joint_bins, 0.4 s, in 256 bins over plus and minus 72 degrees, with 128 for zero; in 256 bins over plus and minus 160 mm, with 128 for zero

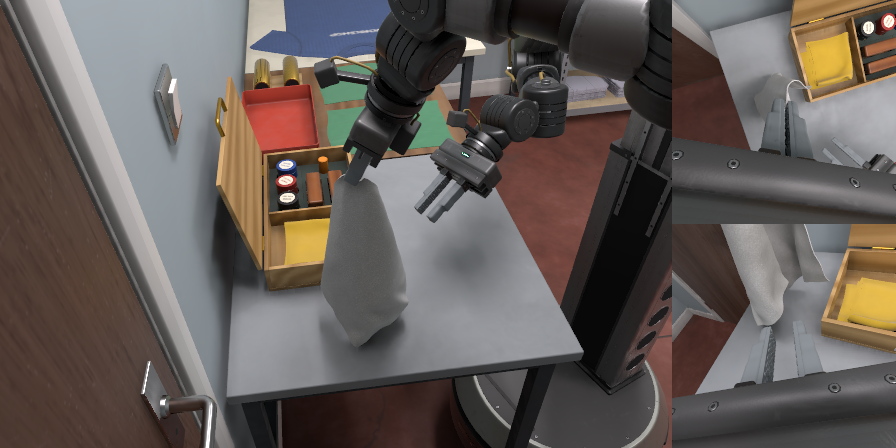R joints -10 5 -50 116 50 -38 -16, 427 -66 963, 85 14 -50, 15 -99 -2, 20. L joints 86 9 -87 87 -70 -14 114, 580 -30 1122, 25 -32 -91, -77 -64 2, 2. Torso joints 918. Camera 852 500 1553, -31 -69 -66, -89 46 -6

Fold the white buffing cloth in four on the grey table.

128 128 128 128 128 128 128 47 128 128 128 128 128 128 128 0 128
